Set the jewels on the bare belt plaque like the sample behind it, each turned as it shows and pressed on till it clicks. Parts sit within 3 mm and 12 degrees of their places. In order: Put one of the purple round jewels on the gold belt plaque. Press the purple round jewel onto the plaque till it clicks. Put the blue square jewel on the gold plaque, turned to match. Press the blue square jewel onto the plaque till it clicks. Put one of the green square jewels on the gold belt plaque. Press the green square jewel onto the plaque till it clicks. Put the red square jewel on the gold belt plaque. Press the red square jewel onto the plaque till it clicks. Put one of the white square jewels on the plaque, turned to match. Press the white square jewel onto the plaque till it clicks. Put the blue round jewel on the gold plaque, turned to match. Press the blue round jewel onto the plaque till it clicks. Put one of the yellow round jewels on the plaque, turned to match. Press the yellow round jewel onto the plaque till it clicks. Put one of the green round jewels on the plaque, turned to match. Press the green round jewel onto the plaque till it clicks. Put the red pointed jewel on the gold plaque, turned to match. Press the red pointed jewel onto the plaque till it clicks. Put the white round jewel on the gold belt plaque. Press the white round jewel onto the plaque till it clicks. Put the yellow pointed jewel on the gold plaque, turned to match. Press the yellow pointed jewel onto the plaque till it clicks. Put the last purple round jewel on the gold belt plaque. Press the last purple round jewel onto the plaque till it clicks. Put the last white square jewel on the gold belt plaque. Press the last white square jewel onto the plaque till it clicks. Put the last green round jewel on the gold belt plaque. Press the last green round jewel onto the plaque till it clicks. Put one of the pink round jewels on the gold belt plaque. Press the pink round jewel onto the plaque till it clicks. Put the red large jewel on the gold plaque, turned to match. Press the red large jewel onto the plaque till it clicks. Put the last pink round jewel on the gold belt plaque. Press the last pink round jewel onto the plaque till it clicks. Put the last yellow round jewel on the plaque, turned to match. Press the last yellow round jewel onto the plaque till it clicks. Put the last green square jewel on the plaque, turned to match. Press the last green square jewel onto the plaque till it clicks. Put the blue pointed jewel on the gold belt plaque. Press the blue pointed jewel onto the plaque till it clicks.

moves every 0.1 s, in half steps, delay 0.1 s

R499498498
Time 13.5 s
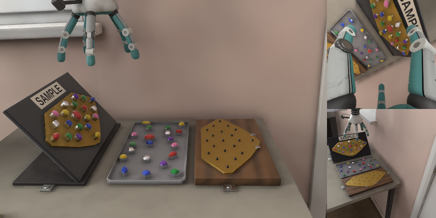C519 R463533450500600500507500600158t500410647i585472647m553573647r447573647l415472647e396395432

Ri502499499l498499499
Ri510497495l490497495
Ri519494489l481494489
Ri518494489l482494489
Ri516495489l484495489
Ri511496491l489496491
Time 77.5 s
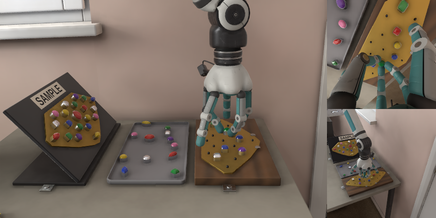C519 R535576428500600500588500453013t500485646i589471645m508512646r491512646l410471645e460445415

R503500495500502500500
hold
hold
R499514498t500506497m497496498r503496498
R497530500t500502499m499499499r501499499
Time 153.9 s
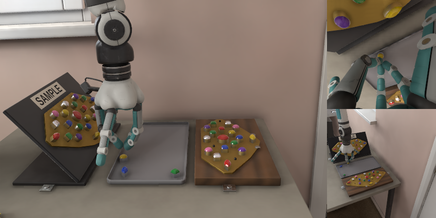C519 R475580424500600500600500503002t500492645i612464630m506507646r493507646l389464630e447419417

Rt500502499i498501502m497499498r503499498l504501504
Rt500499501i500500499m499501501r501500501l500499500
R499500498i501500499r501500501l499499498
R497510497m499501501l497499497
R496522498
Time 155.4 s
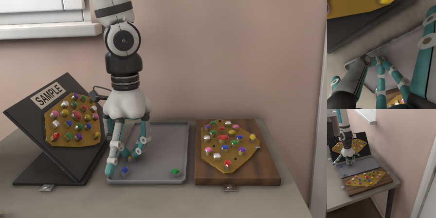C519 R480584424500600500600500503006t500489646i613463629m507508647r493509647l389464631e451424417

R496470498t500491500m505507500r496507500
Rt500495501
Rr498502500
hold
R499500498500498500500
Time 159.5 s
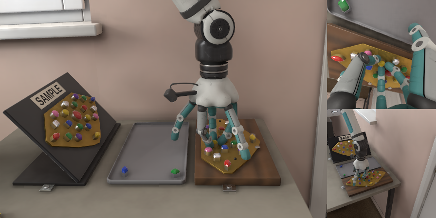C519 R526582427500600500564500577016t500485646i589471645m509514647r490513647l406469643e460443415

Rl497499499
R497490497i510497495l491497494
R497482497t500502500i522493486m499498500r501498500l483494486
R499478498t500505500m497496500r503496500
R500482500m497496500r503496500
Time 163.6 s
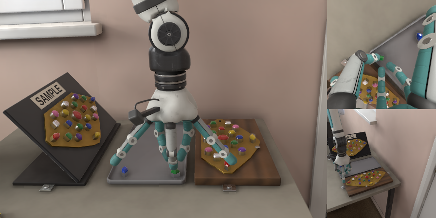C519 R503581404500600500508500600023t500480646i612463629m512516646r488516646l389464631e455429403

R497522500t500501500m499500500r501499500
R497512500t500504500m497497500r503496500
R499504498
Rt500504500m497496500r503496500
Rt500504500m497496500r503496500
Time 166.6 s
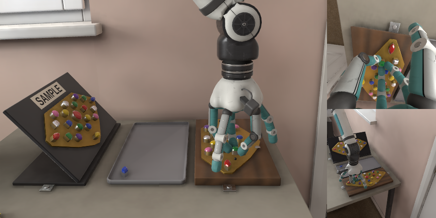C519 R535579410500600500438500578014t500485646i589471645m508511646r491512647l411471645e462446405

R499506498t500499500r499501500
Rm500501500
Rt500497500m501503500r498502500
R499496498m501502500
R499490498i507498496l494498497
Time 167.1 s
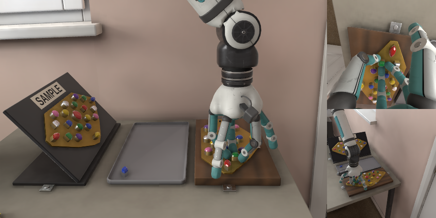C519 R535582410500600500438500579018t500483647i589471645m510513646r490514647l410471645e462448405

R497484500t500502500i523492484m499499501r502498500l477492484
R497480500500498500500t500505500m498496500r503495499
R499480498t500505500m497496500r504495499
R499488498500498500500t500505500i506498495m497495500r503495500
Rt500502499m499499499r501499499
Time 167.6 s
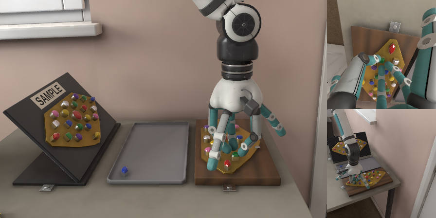C519 R535578410500600500437500578013t500485647i611464631m509512647r492512647l389464631e461445406

Rt500505498i497501503m497496498r502497498l501500501
Rt500502500i500501500m499499500r501499500l499500500
Rt500502499i499500500m498498499r502498499l500500501
R499506498t500502498i497501503m497497498r503497498l505502504
R499516498t500500501i501499499m499500500r501500500l501500500
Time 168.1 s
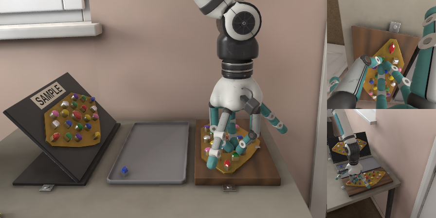C519 R535578410500600500437500578005t500490645i611464630m507509646r493508646l387463629e461445406

R499530498t500502500i499500501m498498499r502499499l501500501
R499534498i497501502m498498499r502499499l503501503
R496534498t500501499i496501503m497497498l505502505
Ri498501502l506502505
Ri500501500
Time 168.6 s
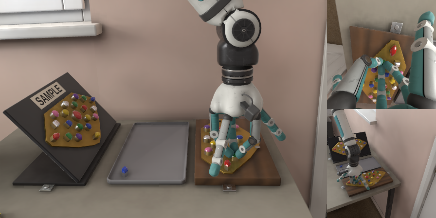C519 R536581410501600500437500578004t500492644i604466637m508509646r493509646l393465634e462448406

Ri501500499
R496524498m497498499l501500501
R496500498m499499500r501499500l499500500
R493476498t500499500i498500501m500501500r500501500
R475470498500504500500i498500502m501501500r500501500
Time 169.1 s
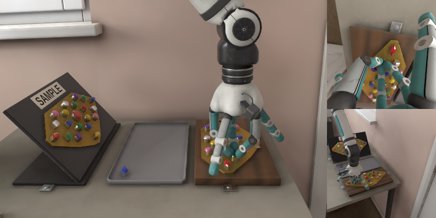C519 R535580410500600500437500578005t500491645i605466636m508509646r493509646l395466636e462447406

R451472498499510498500t500496502i509497492m499500500r500500501l492497492
R419484496500516500500t500498502i509497493r501500500l491497492
R398492496500520500500t500501500i503499498m497497499r502498499l495498495
R388498494500522500500t500501501i503499497m498499500r501499500l494498495
R388498494500524500500t500501499i501500499m498499499r501499499l496499496
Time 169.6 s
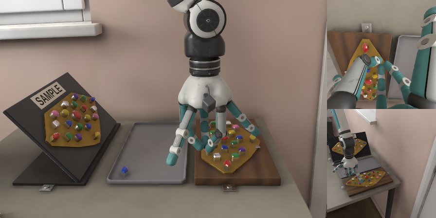C519 R517576409500600500448500585005t500490645i610464632m507508646r493509646l392465634e457433406

R388498494500524500500t500502499i498501502m497498498r503497498l498500498
R390500496501522502500t500499500i502500498m499500500r501500500l496499496
R390506496500522503500t500502500i499500501m498498499r502498499l497499497
R395512496498522501500t500502500i497501503m497498499l499499499
R417516496500516500500t500503499i494502505m497498498l501500501
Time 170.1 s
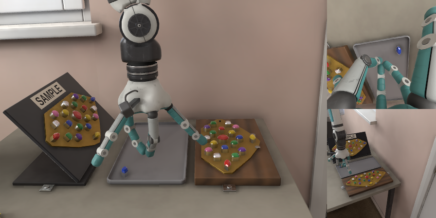C519 R487577409500600500468500595003t500491645i611464631m507507646r493507646l392465634e450420406

R444516496501510502500t500498502i502499498m499501501r501501501l495498495
R472510498501506502500l496499497
Rt500498501l496499497
Rl496499496
R499498498i501500499
R497500497l497499497
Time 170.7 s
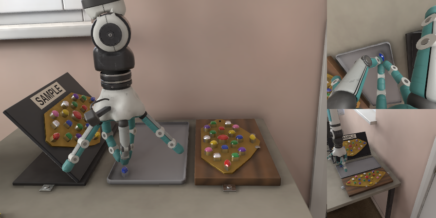C519 R477580409500600500474500597005t500490646i612463630m507508647r493508647l390464632e449419406

R497512497500498500500l497499497
R499522498500496500500
R499522498500496500500l497499497
R502516499
R506508498
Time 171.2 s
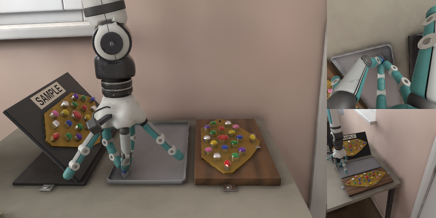C519 R477584408500600500472500596005t500490646i613463629m507508647r493508647l389464631e451422406

R513508497
R526508496m498499499r502500499
R531506496
R529502496
R520498496500502500500t500499500m498500498r502501499
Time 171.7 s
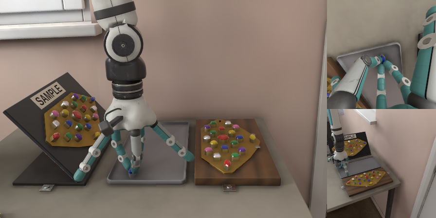C519 R483585408500600500472500596006t500489647i613463629m508509647r493508647l389464631e453425406

R507482496500516500500t500495500m500504498r499505499
R500466494499528498500t500491500m502508498r497508499
R496470495500528497500t500489500m505509500r494510500
R497488497502522499500m506507501r494507501
R499498498
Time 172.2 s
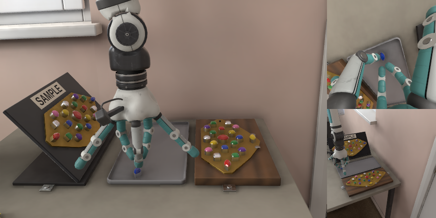C519 R484580407500600500489500599024t500479647i613463629m510516645r489516646l389464631e450421405

hold
R499498498500500500500
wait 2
R496498498500502500500t500502500m499499500r501498500l498499498
R496498498500504500500t500506500m497496500r503496500
R496498498500506500500r503496500
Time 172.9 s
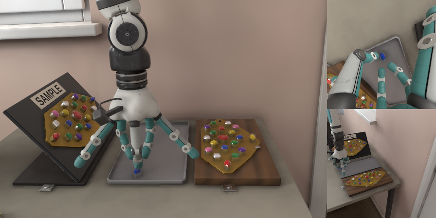C519 R484580407500600500493500600030t500477647i613463629m514519646r486519647l389464631e450421405

R495500497500508500500t500506500m497496500r503496500l499500499
R495500497500506500500t500506500m497496500r503496500
R497498497500504500500t500505500m497496500r503495500
Rt500505500m497496500r503495500
R499498498m497496500r503496500
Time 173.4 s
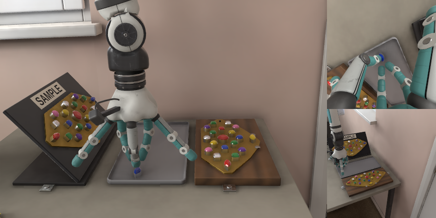C519 R484580407500600500499500600014t500486647i613463629m509513647r491513647l388464630e450421405

Rt500503499m499498499r502498499
Rt500504498i496501504m498497498r503497498l501500501
R497500500t500501500i501500500m498498500r501499500l498499498
R497510500i501500499m498498500
R499522498t500498501m498499500r501500500
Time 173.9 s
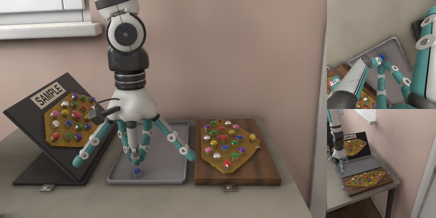C519 R484580407500600500499500600004t500492646i611464631m507509646r493508647l389464631e450421405

R499522498t500499500
R499516498i503499497m499500500
R503508500i503499497
R507508502
R517508504
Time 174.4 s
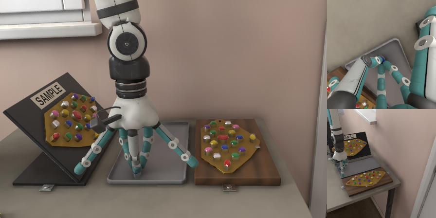C519 R484584407500600500499500600005t500490647i612464630m507508647r493508647l387463629e453425405

R521506506m498499499
R517502504t500501500m497499499r502500499
R511498501502504499500t500499499m498501499r501502499
R503482497500516500500t500495499m500505499r499505499
R498466494500528500500t500491499m503509499r496508499
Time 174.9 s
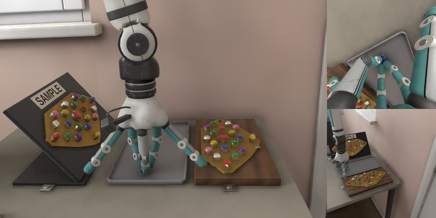C519 R488585408500600500500500600006t500489647i612464630m508508647r493509647l387463629e454426406

R496470495500528500500t500489500m506510500r494509500
R497488497500522500500m506507501r494507501
R499498498500512500500
hold
hold
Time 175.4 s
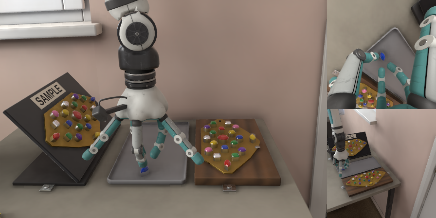C519 R488580408500600500520500598029t500477646i612464630m513519646r487518646l387463629e451423405

hold
R496498498500506500500
R496498498500512500500
R496498498502520499500
R495498497502526499500
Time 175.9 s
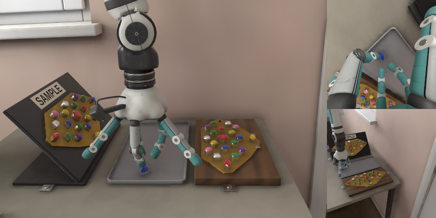C519 R488580408500600500526500597031t500477646i612464630m513519647r486519647l387463629e451422405

R493498495500528500500
R495498497500528500500
R496498498500522500500
R496498498500514500500
hold
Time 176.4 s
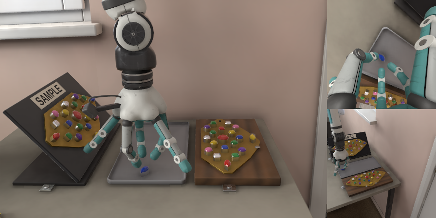C519 R487580407500600500548500588031t500477646i612464630m513519647r486519647l387463629e451422405

R499498498500502500500
hold
hold
R499514498
R499530498
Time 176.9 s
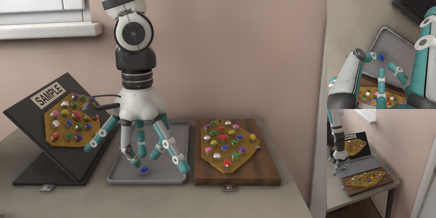C519 R487580407500600500549500587031t500477646i612464630m513519647r486519647l387463629e451422405

R499530498500502500500
R500520497t500501500i501500499m499498500r501499500
R499512498t500504500m497496500r503496500
R497506500m497496500
Rt500504501i502499498m497496500r503496500
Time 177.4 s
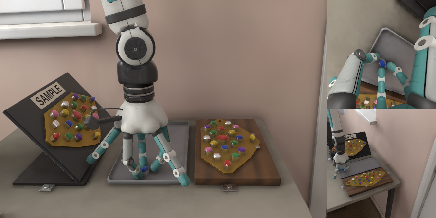C519 R487587407500600500550500587026t500479646i611464631m512517647r487517647l387463629e454427405

Rt500504500m497495500r503496500
R497500497t500499500m498497500r501499500
Rt500503498i501500499m498497498r502497498l501500501
R499498498t500507496i498501502m497496496r504495496l504501503
R501478502500498500500t500509495i494502505m496495496l507503507
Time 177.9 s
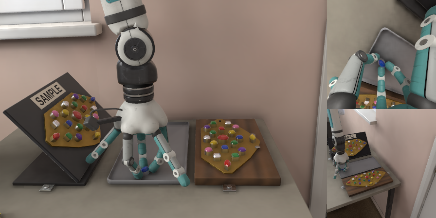C519 R487587407500600500550500587020t500480647i612464630m510514647r489514647l387463629e454427405

R508456509t500508496i492502506l506502505
R525444531500494500500i493502506r504495497l506502505
R545446554500488500500i496501503r505495497l506502505
R559466573500484500500l506502505
R567486582500484500500i499500501l506502504
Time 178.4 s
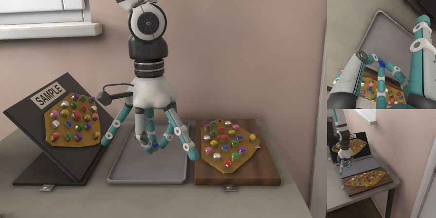C519 R495575416500600500544500590019t500482646i601467639m510514646r489514646l396466637e450421409

R568498584500484500500l503501502
R568498584502482499500
R568498584502482499500l503501502
R570498585502482499500
R570498585502482499500
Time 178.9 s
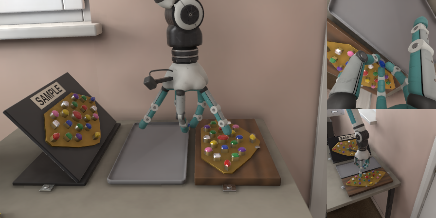C519 R514575439500600499529501596019t500482646i599468641m510514646r489514646l402468641e453430421

R568498584502484499500
R568500584502484499500
R566502581502482499500
R553502563502486499500
R535500543502492499500
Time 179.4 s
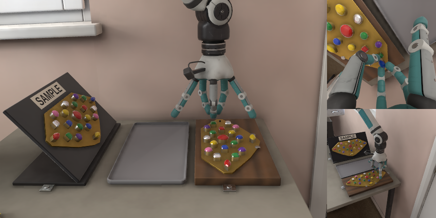C519 R533576462499600500513500599019t500482646i599468641m510514646r489514646l404469642e457449432

R518498521502496499500
hold
hold
hold
R499516498499492498500t500503499i501500500m498498499r503498499
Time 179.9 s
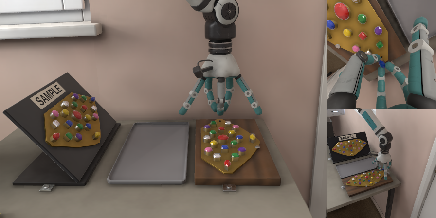C519 R536576466500600500510500599019t500482646i599468641m510514646r489514646l404469642e458456434

R500532500499486498500t500501500m500499500r500499500
R499530498500488500500t500499500m500501500r500501500
R499514498r500501499
R497504497502500499500t500499499i499500501m500501499r500501499
R499500498i500500501m501501500r499501500
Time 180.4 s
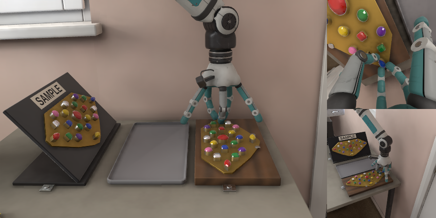C519 R537582466500600500503500600022t500480646i599468640m511515647r488515646l404469642e458461434

Rt500498500m501502500r499502500
Rt500499500
R497490497i506498495m502502500r499502500l492497494
R496482498t500501500i515495488m499499500r501499500l483495487
R497476500500508500500t500504500m497496500r503496500
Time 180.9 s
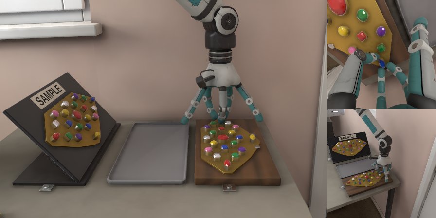C519 R537581466500600500503500600026t500479646i600467640m512517646r487517646l400467640e458461434

R498478501500514500500t500507501m497496500r505493500
R497486500500512500500t500504501m497496500r503497500l497499497
Rt500504500m497496500r503496500
Rt500502499m499499499r501499499
Rt500505498i499500501m498497498r503496498l501500501
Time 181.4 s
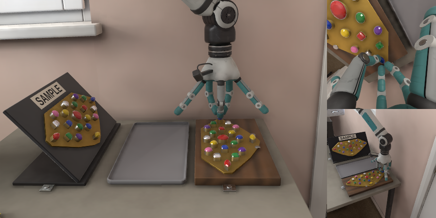C519 R536578467500600500511500599013t500485647i611464631m508512647r492512647l389464631e458458434

R499498498t500502500i501500499m499498500r501499500l498499498
R499506498t500502499i501500499m499498499r501499499l499499498
R499516498t500502499i498501502m498497499r502498499l501500501
R499526498t500499500i502499498m500501500r500501500l498499498
R497532497t500502500i501500499m498499500r501499500l498500498
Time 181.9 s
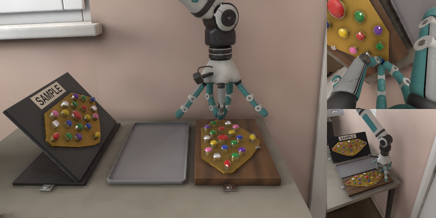C519 R537580467500600500511500599007t500488645i610464632m508509646r493509645l391464633e458460434

R497534497t500502499i499500501m498499499l501500501
Ri496501503l504501503
R497534497t500502499i496501503r501498499l504501503
hold
R497528497i497501503r501499500l503501503
R497506497t500497501i500501500m501503501r498503501l500501500
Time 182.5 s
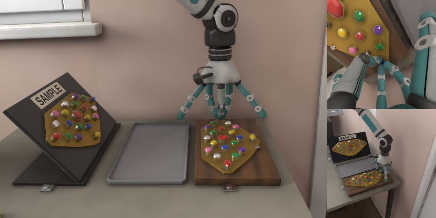C519 R537580467501600500511500599008t500488645i606465635m508509645r493509645l394465635e458462435

R497482497i504499496m500503501l496499496
R497460497t500492502i508498493m504507501r495507501l492498493
R495438497t500490501i507497494m506509501r494509501
R481422490t500488501m507510501r493510501
R470414484t500488500m507510500r493510500
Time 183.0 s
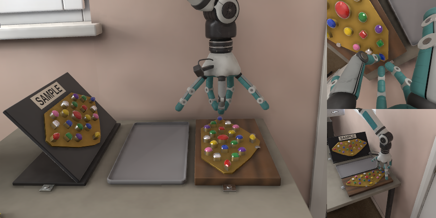C519 R537574467500600500511500599022t500481646i611464630m511515646r489515646l389464630e457454434

R449424473t500489500m507510500r493510500
R430444466t500489500m507510500r493510500
R419456459t500489500m507510500r493510500
R419460459t500489500m507510500r493510500
R434468467t500489500m507509500r493509500
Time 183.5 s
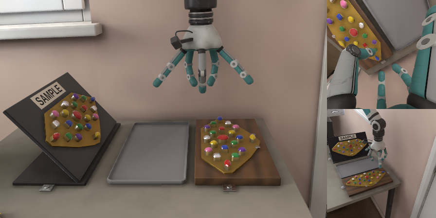C519 R522556460501600500511500599058t500462647i613463629m521530646r478530646l387464629e449427430

R456478477t500489500m507509500r493509500
R478490487t500492500m505507500r495507500
R493496495t500495500
hold
hold
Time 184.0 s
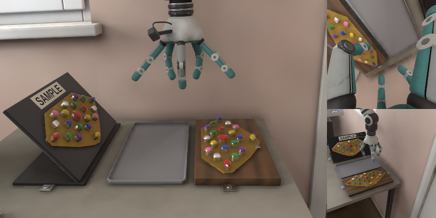C519 R512551455500600500511500599087t500448647i613463629m530542646r470541646l387464629e443418427

hold
hold
hold
hold
hold
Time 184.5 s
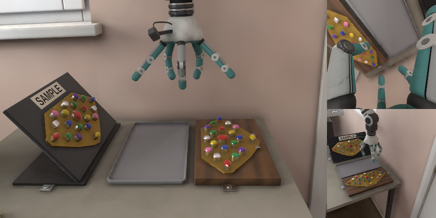C519 R512551455500600500511500599089t500447647i613463629m531542646r469542646l387464629e443418427

hold
hold
hold
hold
hold
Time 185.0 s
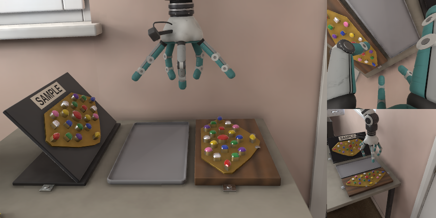C519 R512551455500600500511500599089t500447647i613463629m531542646r469542646l387464629e443418427

done
